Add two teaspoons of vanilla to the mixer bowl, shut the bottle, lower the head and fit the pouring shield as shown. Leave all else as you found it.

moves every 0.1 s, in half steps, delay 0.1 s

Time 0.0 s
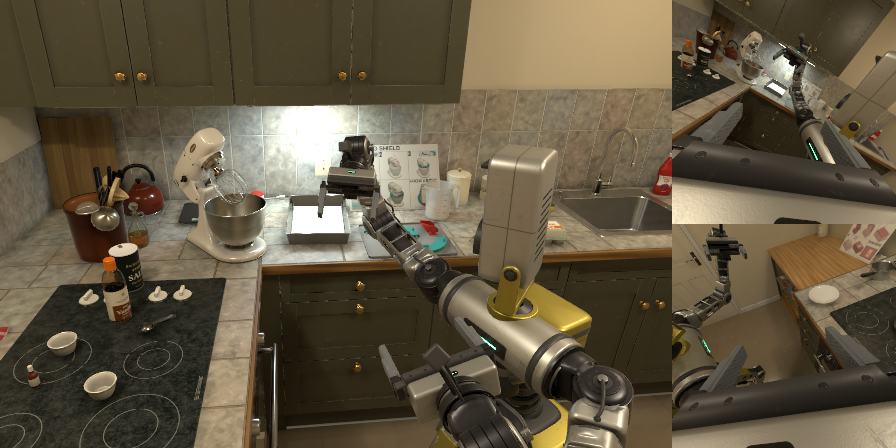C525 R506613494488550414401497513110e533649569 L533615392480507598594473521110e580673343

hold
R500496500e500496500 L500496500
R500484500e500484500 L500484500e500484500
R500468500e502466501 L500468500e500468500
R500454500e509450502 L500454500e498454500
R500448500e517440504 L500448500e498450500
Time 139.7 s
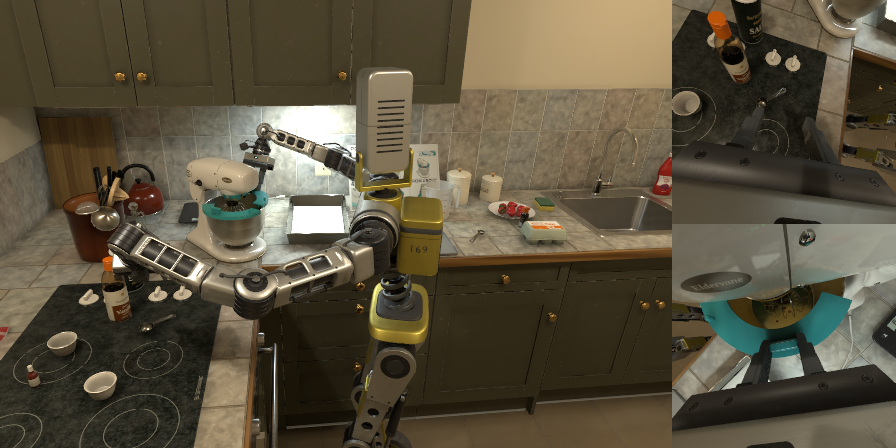C525 R422661664479590461413500549035e501632669 L386659503489578562599500517055e459637453

R500510500
R500512500
R500512500
R500510500
R500508500
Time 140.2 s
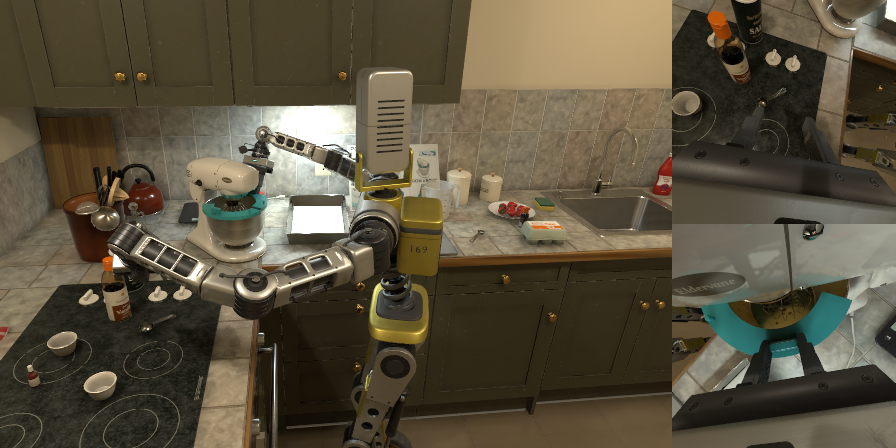C525 R422664664479590461413500549035e501633669 L386659503489578562599500517055e459637453

R500508500
hold
hold
hold
hold
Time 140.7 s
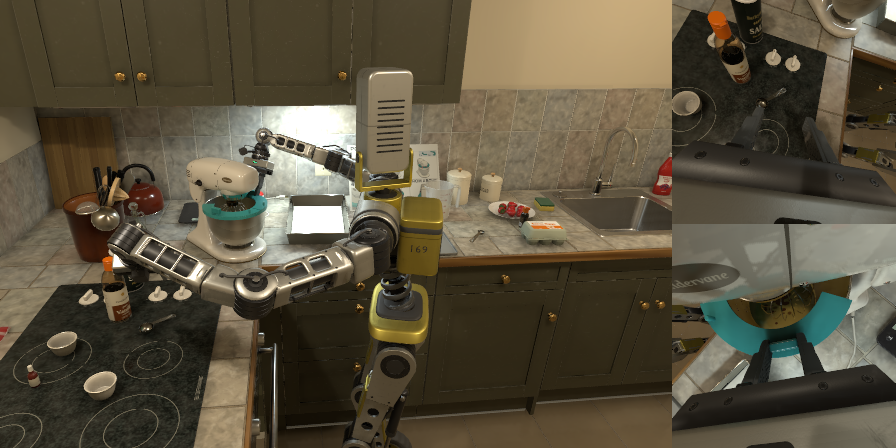C525 R422665664478590461413500549035e502634669 L386659503489578562599500517055e459637453

hold
R502502500500500500520
hold
hold
hold
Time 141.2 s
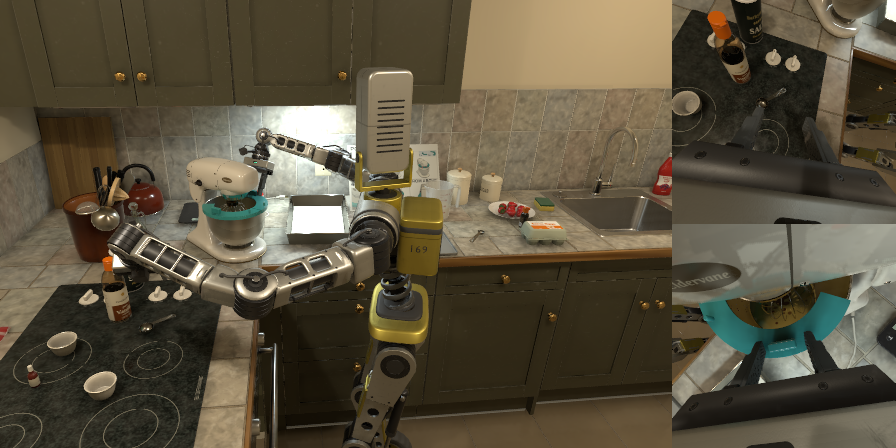C525 R422665664478590461413500549055e502634669 L386659503489578562599500517055e459637453

hold
hold
hold
R500502502
R500500502
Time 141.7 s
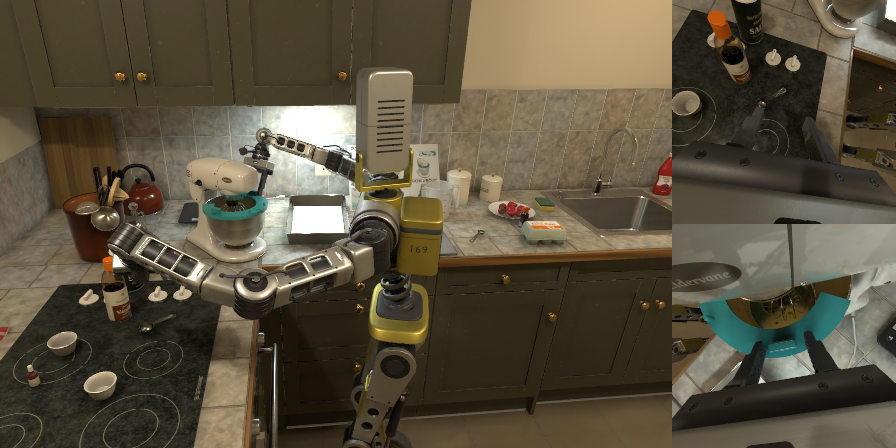C525 R422665664478589461413500549055e502634669 L386659503489578562599500517055e459637453

R501490506
R505480511
R511474520
R520474530500500500535
R540482537
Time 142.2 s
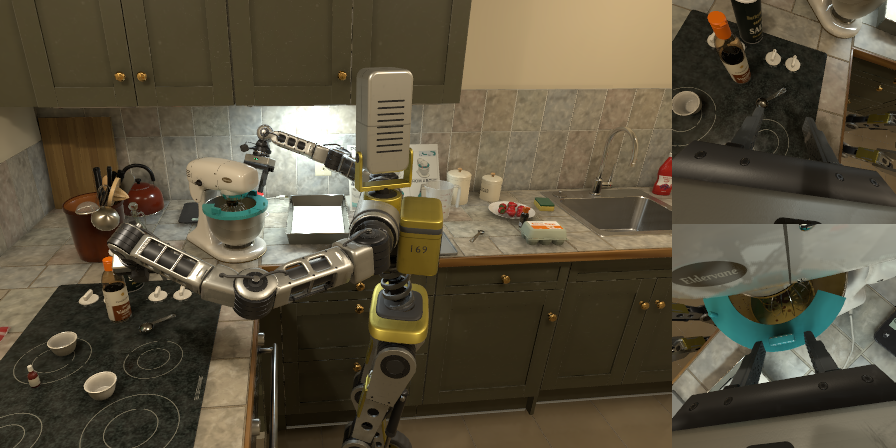C525 R424661667478590461413500549057e503632670 L386659503489578562599500517055e459637453

R563494537
R584502528
R591504516
R574504506
R548502502
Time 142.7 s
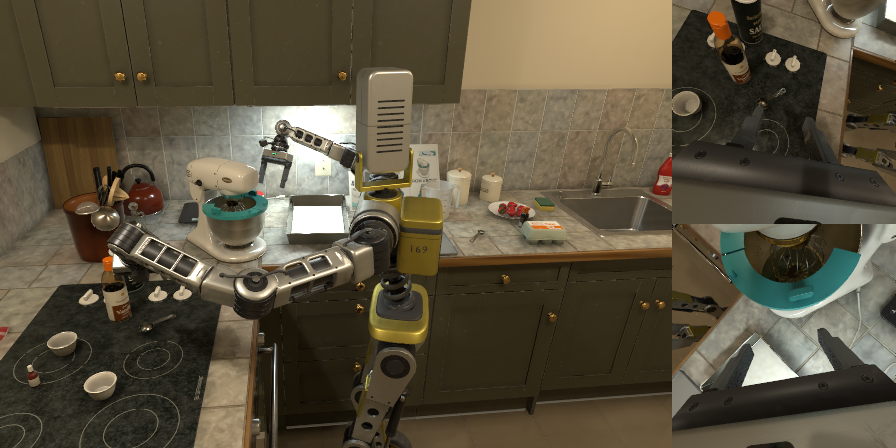C525 R441660674478590461413500549090e519633676 L386659503489578562599500517055e459637453

R523502500
hold
hold
R500500500
hold
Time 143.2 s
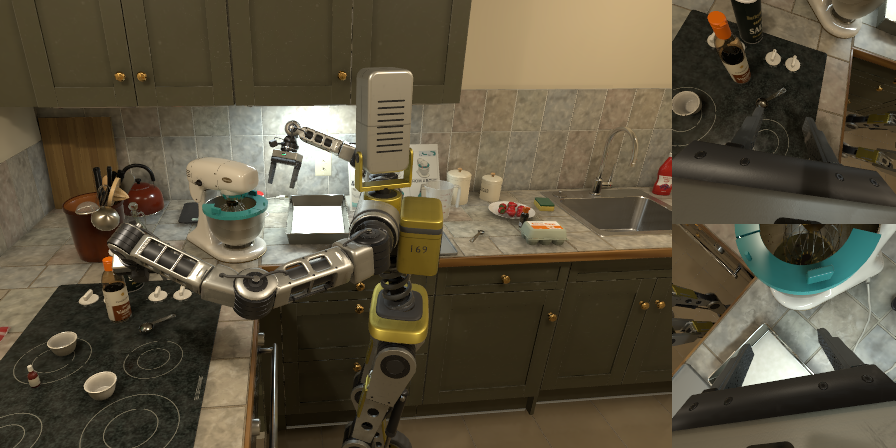C525 R448660674478590461413500549090e526634678 L386659503489578562599500517055e459637453

B494500503
B482500510
B469499518
B458499524
R502498500 B449499529
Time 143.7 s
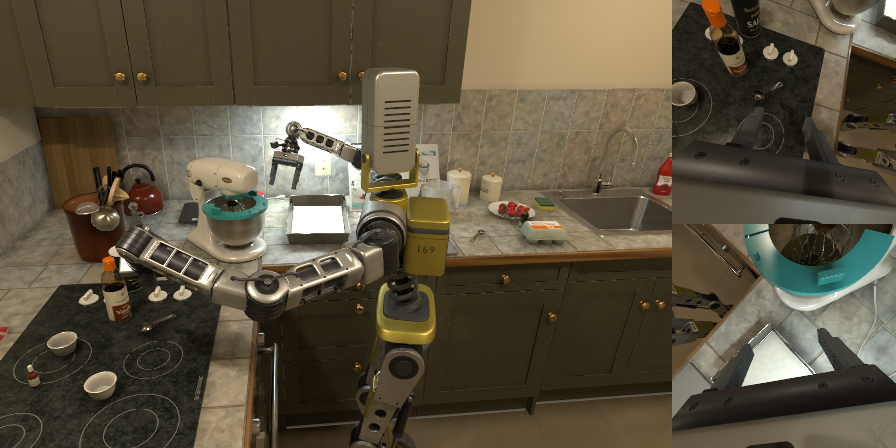C525 R451660670480590460411501546090e529634676 L394659498488578561598500519055e469637450

B442499533
L503500497 B438498536
R502498500 B436497538
B437497537
B441498535
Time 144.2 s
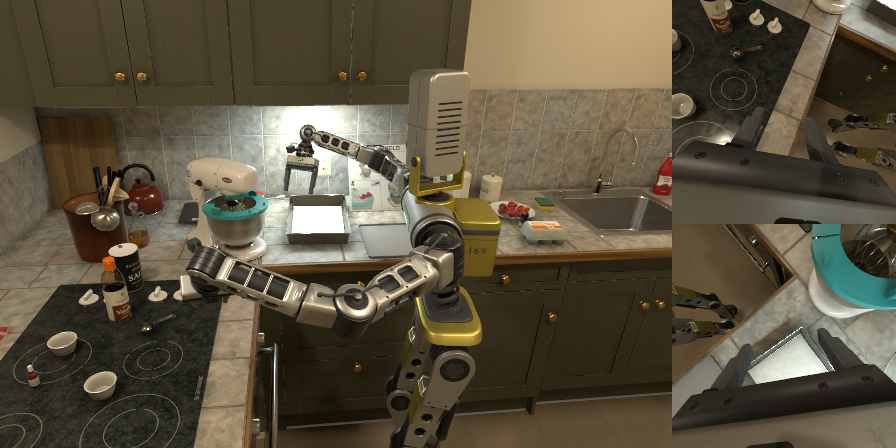C525 R468660655485590458406500535090e544634670 L434659476480578559595500532055e513637438

B447499531
B455499527
L496500501 B465499521
B476499514
R499502502 L495502503 B488500506
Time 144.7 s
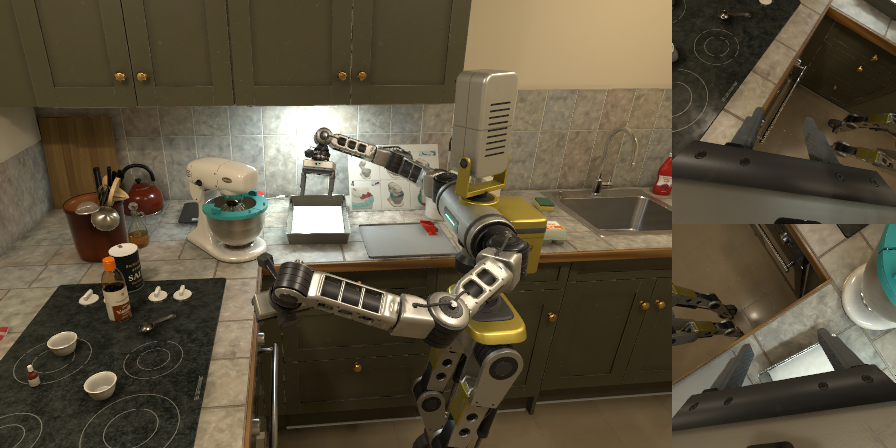C525 R484660642490590457403500523090e559634667 L471659461473578557590501543055e556637433

B498500499
B501500492
B501500486
B500500479
R502500501 B499500472
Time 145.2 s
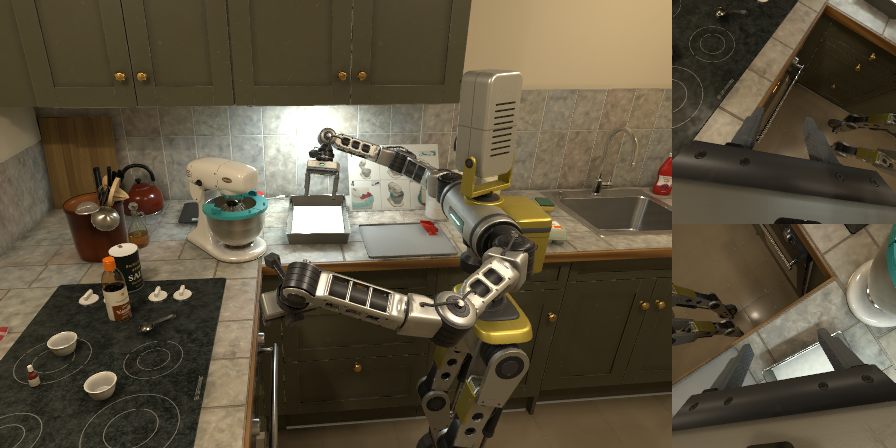C525 R488660646489590457403500526090e564634669 L470659465475578557591500540055e552637435

L499500502 B499500466
B500500460
B500500454
R500500502 B500500448
B500500443
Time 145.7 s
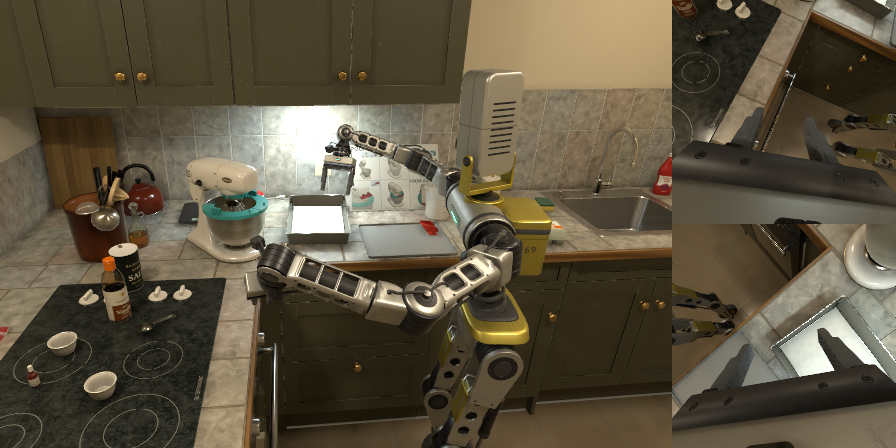C525 R502660661483590459408500538090e579634674 L461659484482578560596500528055e539637443

B500500438
L499500502 B499500434
B500500430
B500500426
B500500423
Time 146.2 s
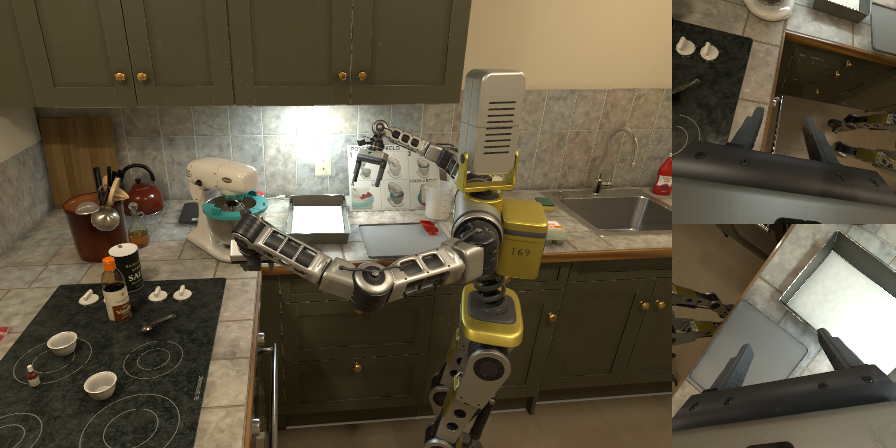C525 R533660684474590464419500559090e610634677 L450659522497578562600500505055e516637463

B500500420
R502500500 B500500418
B500500417
B500500416
B500500416
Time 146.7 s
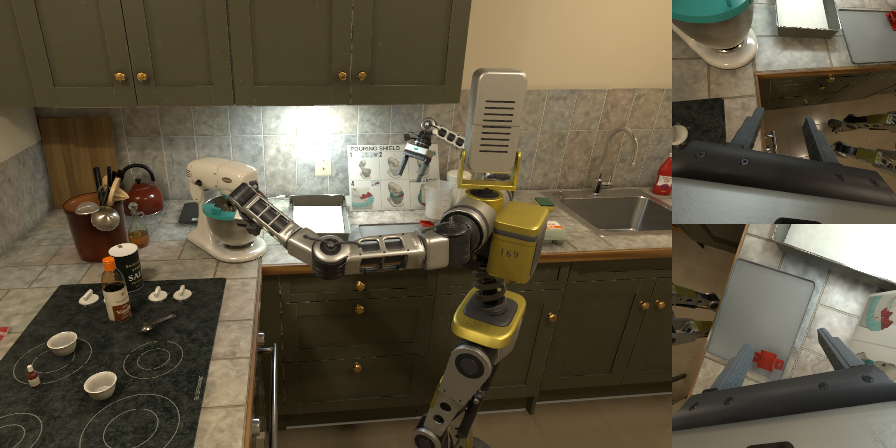C525 R578660701464590474441500581090e650634671 L450659571516578560597500474055e496637495

B500500416
B500500417
B500500418
B500500420
B500500422
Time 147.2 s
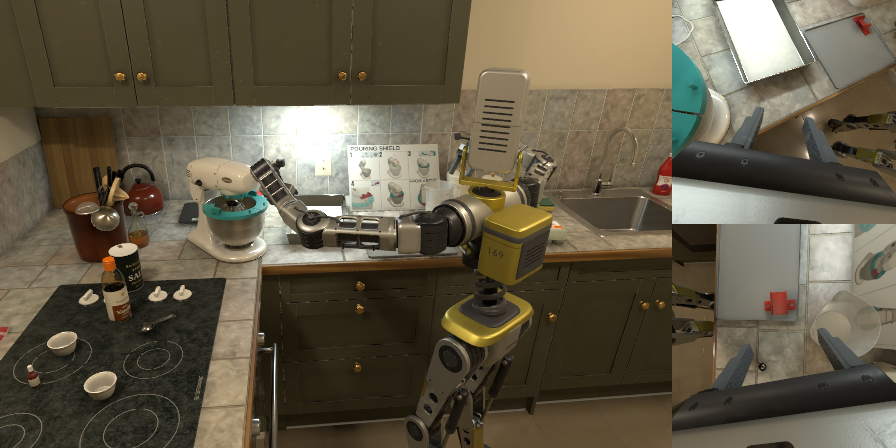C525 R628660703458590486469500595090e687634653 L466659620534578552584500445055e486637534

B500500425
B500500428
B500500432
B500500437
B500500442
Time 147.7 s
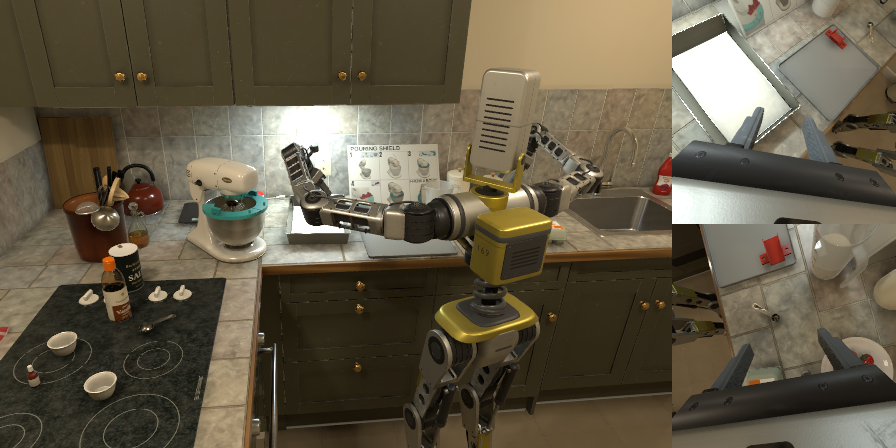C525 R671660692455590498497500600090e714634627 L492659657547578541565500424055e487637569

B500500447
L500500498 B500500452
L498500499 B500500458
R498500500 B500500464
B500500470
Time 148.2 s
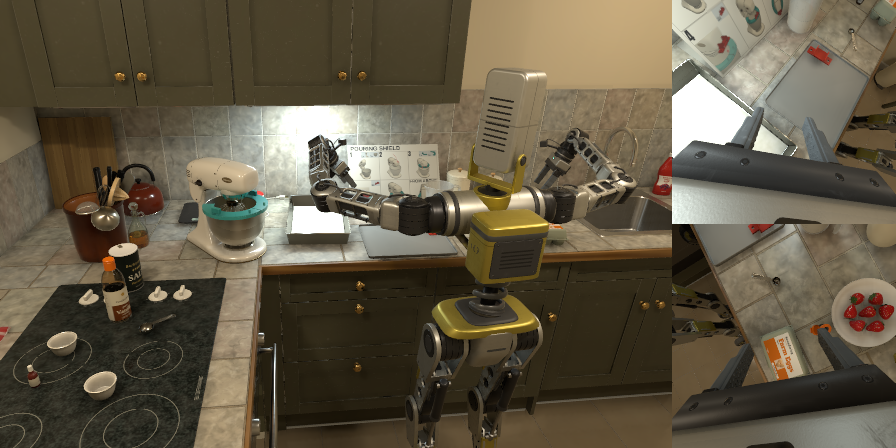C525 R698660677456589507516500599090e728634605 L516659678554578531549500413055e494637593

B500500477
L500500498 B500500484
R499500502 L498500499 B500500490
hold
hold
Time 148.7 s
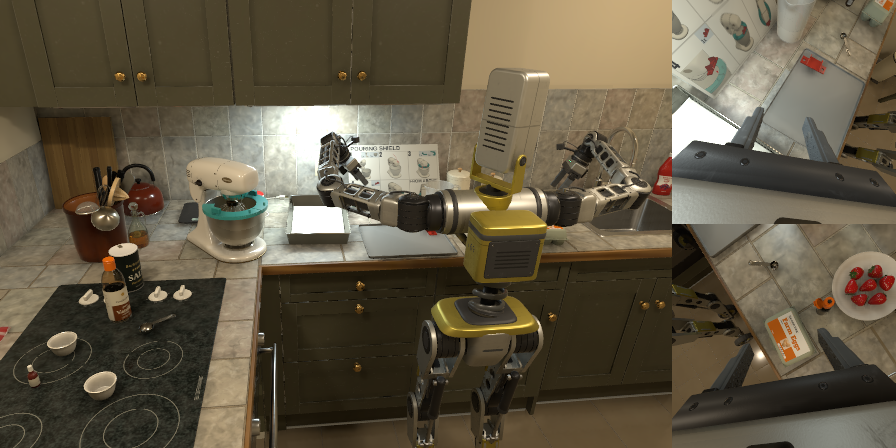C525 R708660670457590511524500597090e732634596 L527659685557578527542500409055e498637602

hold
hold
L513510501500502498500
L529522501501504498500
L550536504503508495500
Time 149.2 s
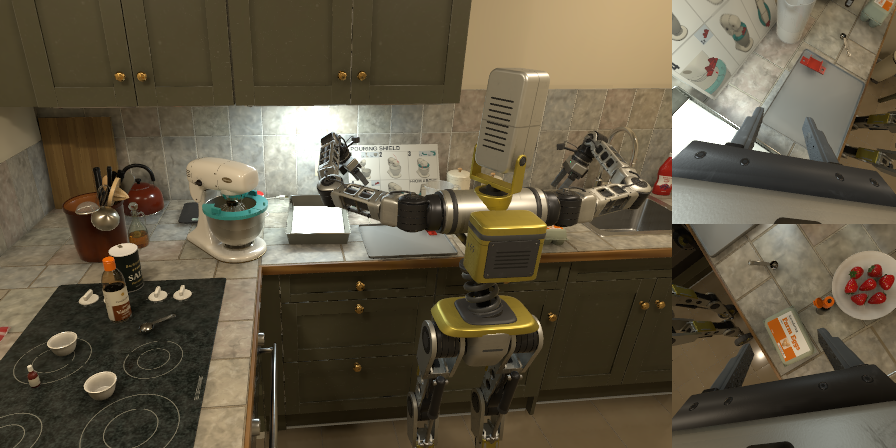C525 R708660670457590511524500597090e732634596 L528660685557578526542500409055e498637602

L567548505502510493523
L580556504502512491500
L582558504502512491500
L580558504504512491500
L582558504504512491500
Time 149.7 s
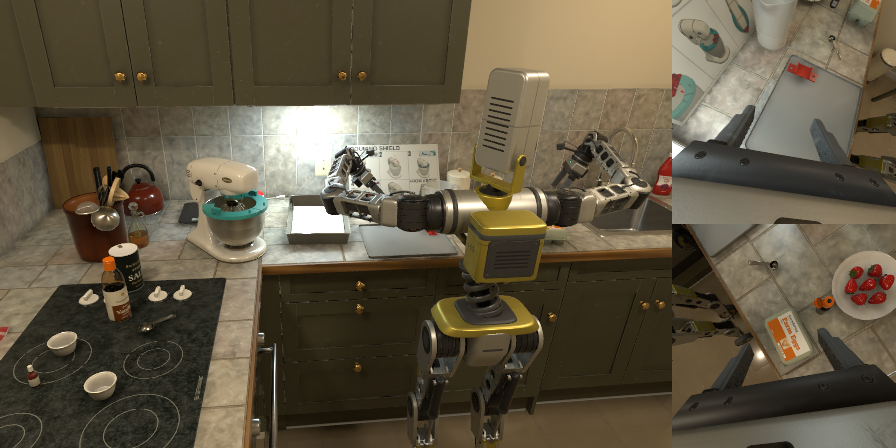C525 R708660670457590510524500597090e732634596 L546673686564574522533499406078e501646604

L582558504504514491500
L580556506502514491500
L578556505502512491500
L573552504502510491500
L556540502502508493500
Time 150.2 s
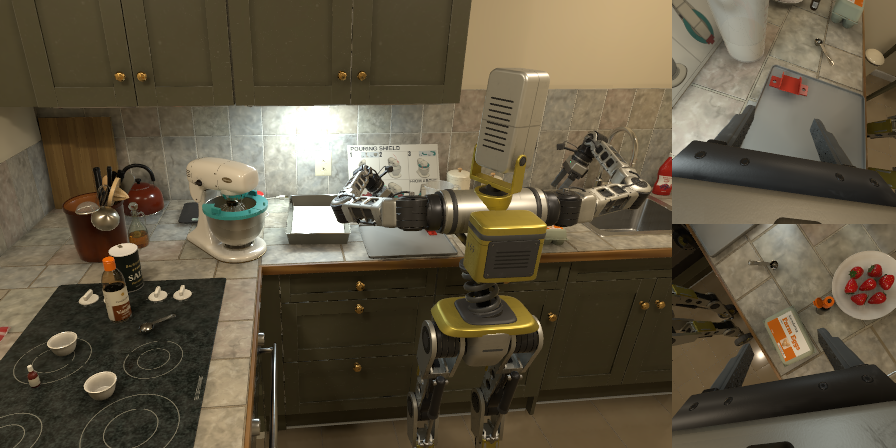C525 R708660670457590510524500597090e732634596 L568688687572567515521499402078e510656609

L538526503503506495500
L519514501
hold
hold
L511508501
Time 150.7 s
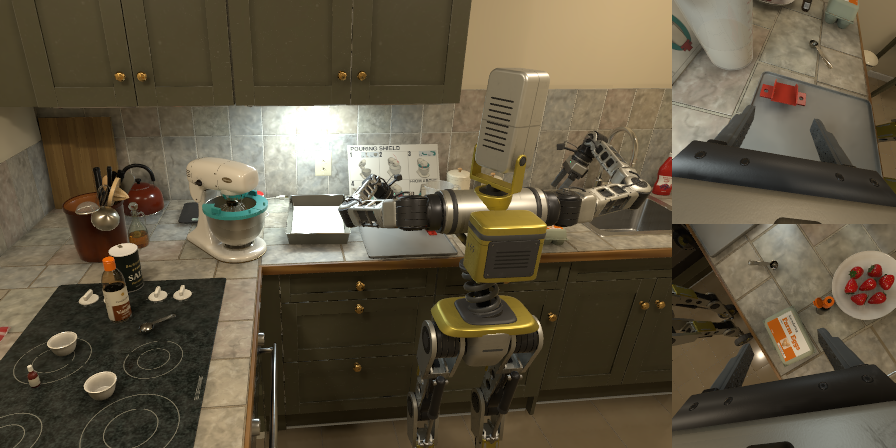C525 R708660670457590510524500597090e732634596 L577695687576564513516500401078e516660611

L524520504
L541536508
L552546509
L551544507
L541534508500498500500
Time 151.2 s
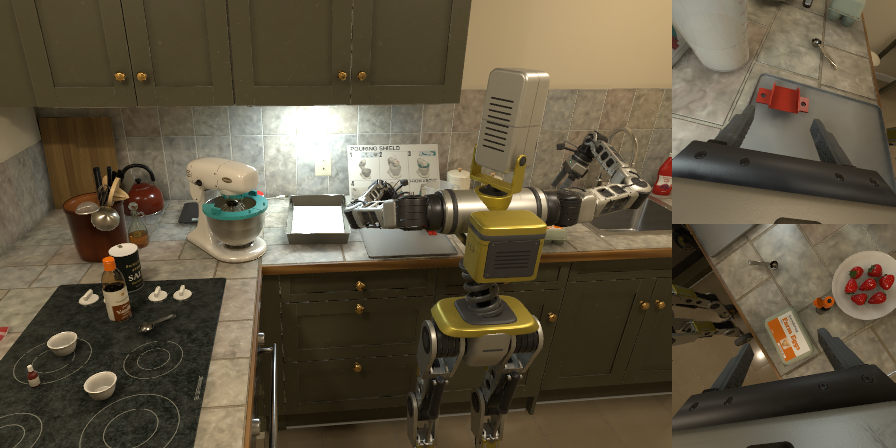C525 R708660670457590511524500597090e732634596 L585702689576564512516500401078e521663613

L531526507
L521520503
L513512503
L509506502
L504504501
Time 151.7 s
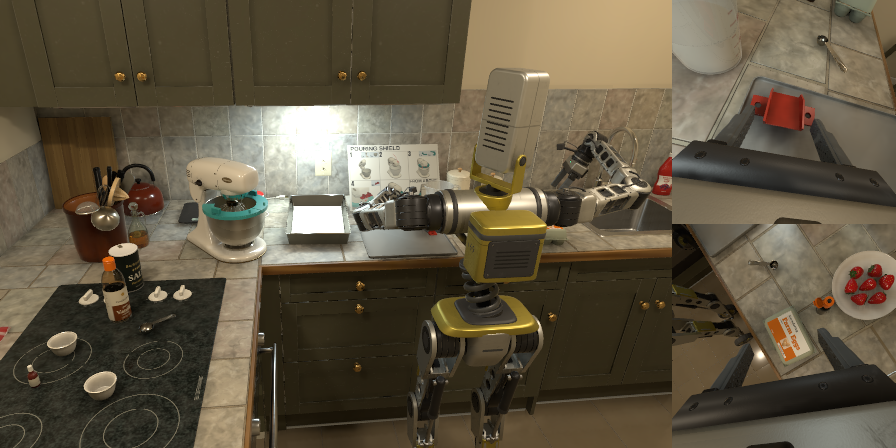C525 R708660670457590511524500597090e732634596 L593709690576564513517500401078e528666615

hold
L500500500
L500498500500500500460
L500498500500500500460
L500500500500500500460
